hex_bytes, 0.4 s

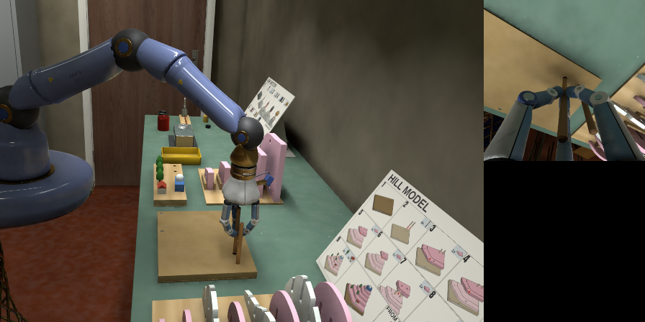R 36 529 885, -1 100 2, 19 2 -98, 5, tips 0 -11 146, 9 5 146, -9 5 146. Base. Camera 617, 3 36 93, 100 -9 0

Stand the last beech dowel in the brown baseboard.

7F7804875800800800FFF800800800800800800800800800800800800
